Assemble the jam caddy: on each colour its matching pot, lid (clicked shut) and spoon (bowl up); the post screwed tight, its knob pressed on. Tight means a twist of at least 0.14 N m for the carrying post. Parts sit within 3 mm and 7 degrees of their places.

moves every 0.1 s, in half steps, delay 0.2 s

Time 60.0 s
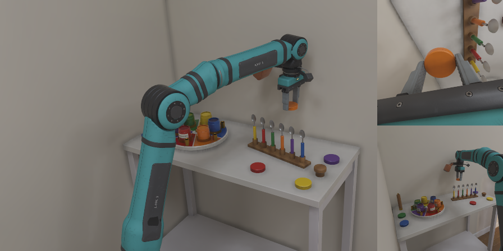C524 R581662633497600504429500430053

R378504521504514504500
R378510522505514504500
R379512522505516504500
R379512522505516504500
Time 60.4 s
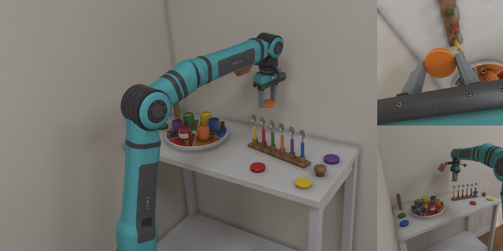C524 R560661638495600506422500437053

R377512521506516505500
R377510522507514505500
R377510522505516503500
R380514522505516503500
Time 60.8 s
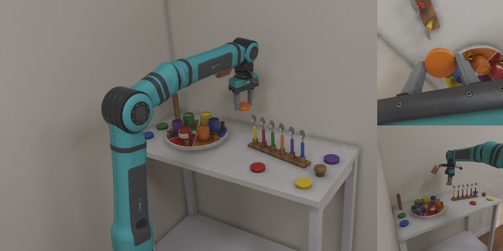C524 R537664642494599509416500446053

R380520522505516503500
R384528520505514503500
R391540520505512503500
R412552517
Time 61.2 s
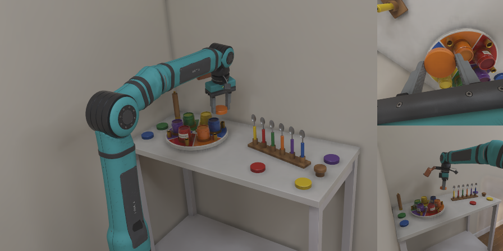C524 R512668647494599513410500456053

R435556512504504502500
R464548506
R485534500
R496518498
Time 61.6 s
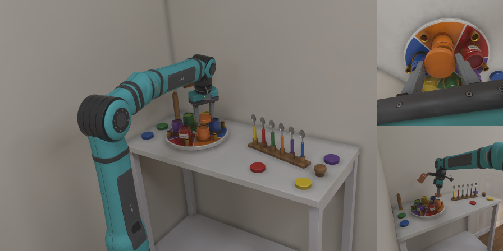C524 R500677650494599515409500459053

hold
R498500499
hold
hold
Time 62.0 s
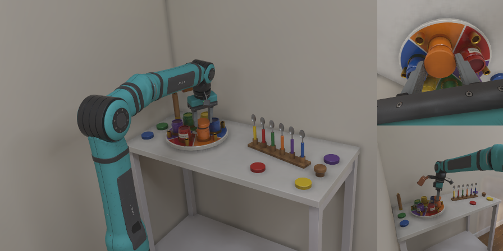C524 R499681650494599515409500459053

R497510497
R497520497
R495518502
R494508508498500499500
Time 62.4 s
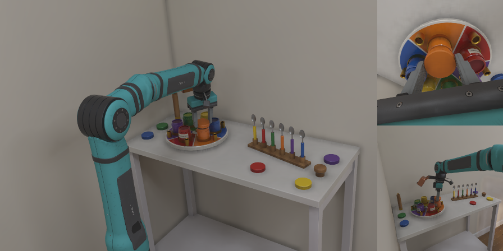C524 R498682650494599515409500459053

R494502508487500494500
R497504503478500490500
R498506499476500489500
R500508496484500493500
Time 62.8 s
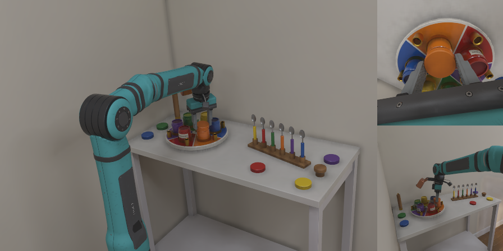C524 R498684651496599510409500459053

R500512496491500496500
R500516496
R497518497
R497524497
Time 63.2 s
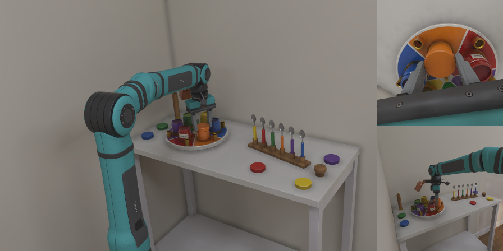C524 R498686651500600500409500459053

R499526497
R499524497
hold
hold
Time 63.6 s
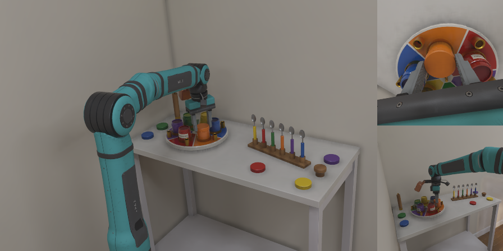C524 R498686651501600501409501459053

R499512497
R499502497499502502513
R499500497
hold
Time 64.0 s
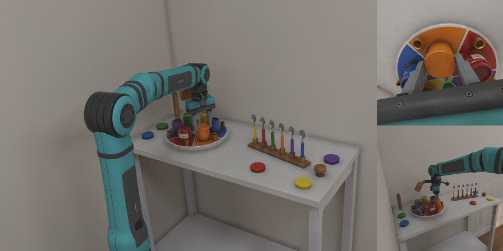C524 R498686651500600500409500459057

hold
R497492497
R497482497
R500470496
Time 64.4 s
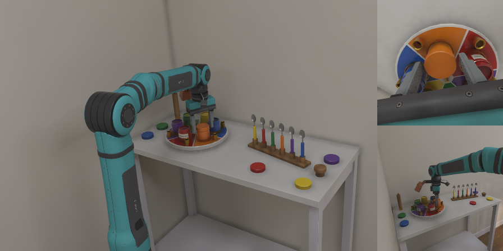C524 R498687651500600500408500460066

R505456489
R517452477
R537466451
R555486428500502500500
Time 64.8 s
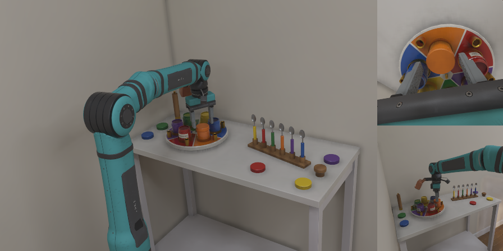C524 R499681650500600500408500460066

R566504413500504500500
R570514408499504497507
R572518407499504497500
R572520405498504499500
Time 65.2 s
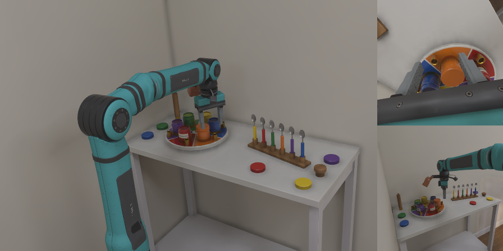C524 R509679637499600501408500461066

R572518404500504500500
R573520404500504500500
R572520406499506497500
R573520406
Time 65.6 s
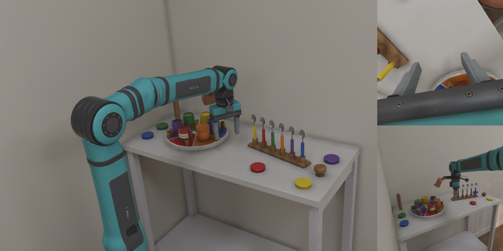C524 R523683620499600501407499463073

R572520405499504497500
R570520408498504499500
R562522418498504499500
R551524433
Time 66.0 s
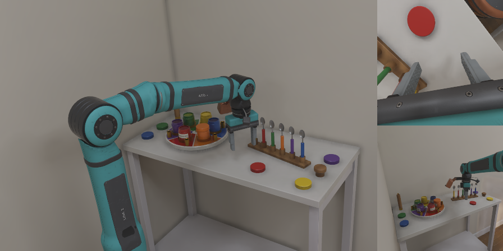C524 R537687602500600501406500466073

R533524454
R517522474
R506514489
hold
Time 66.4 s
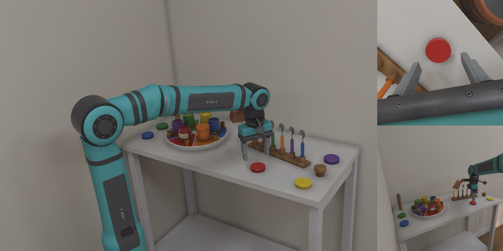C524 R545693591499600500405500468073

hold
hold
R499508497
R499520497
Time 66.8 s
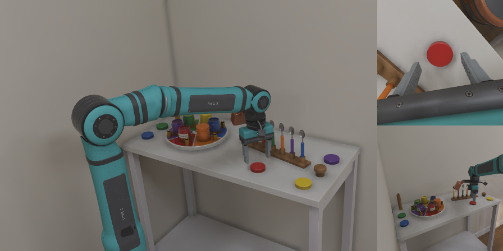C524 R546694591500600500405500468073

R499534497
R499542497
R499536497
R499526497
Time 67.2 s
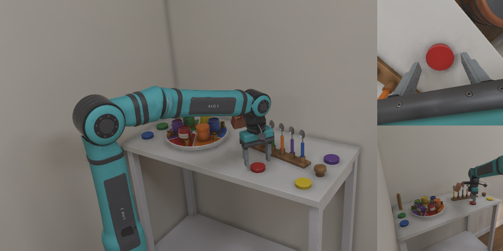C524 R546698591500600500405500468073

hold
hold
hold
R498498499501500498469
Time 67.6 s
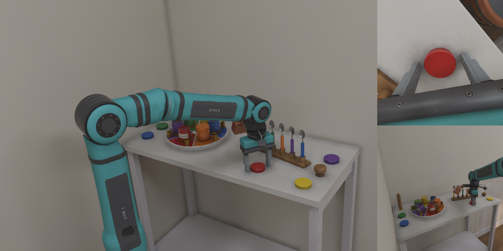C524 R546703591500600500405500468073

hold
hold
hold
hold
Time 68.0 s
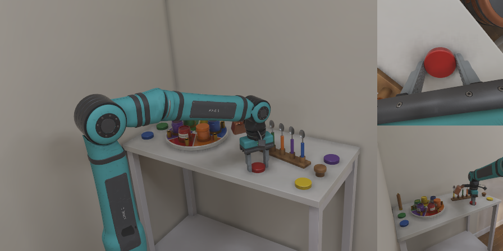C524 R546703591500600500405500468054

hold
R496484499
R492470506502502501500
R471454522502508501500
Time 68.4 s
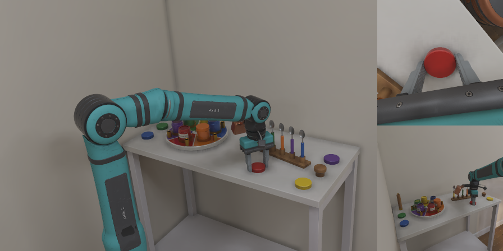C524 R546703591500600500405500468054

R447448543502516501500
R428452561504526501500
R417460570506534502500
R414466574508540502500
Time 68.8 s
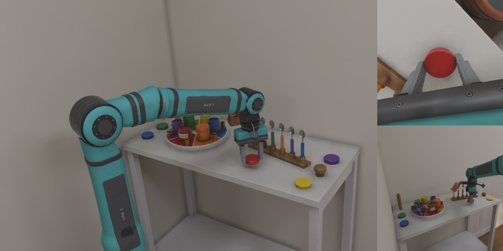C524 R540695596500600501403501474054

R414468574508540501500
R413468575508542501500
R413468574510542500500
R412468576510542500500
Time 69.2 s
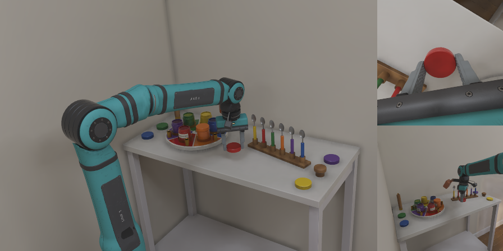C524 R522688612501600505400501503054

R413468575508540499500
R413468575508540499500
R415470575508542500500
R414468576508542500500
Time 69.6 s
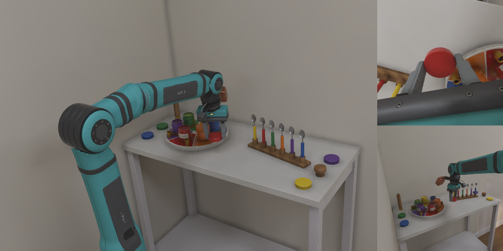C524 R508684624503600508403501526054

R415468575508542499500
R414472575507540497500
R415478574507538496500
R423494566503528498500
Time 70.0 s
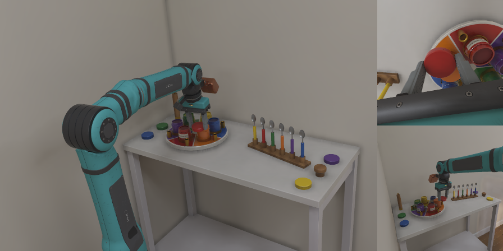C524 R491677641508599512416500554054

R436510554503520500500
R461520534
R482522515
R494514502
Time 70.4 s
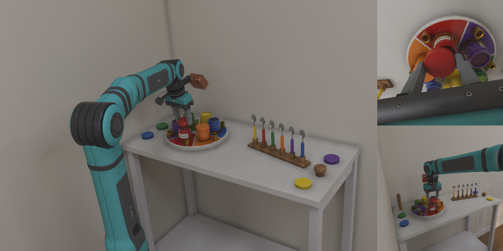C524 R479678651511599512424500565054

hold
hold
hold
R500510500
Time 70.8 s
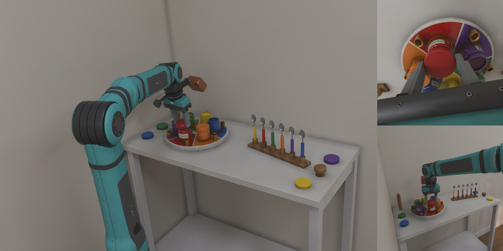C524 R478681652510599512425500566054

R500522500502500499500
R504520505
R508510506500500500500
R508502506489500509500
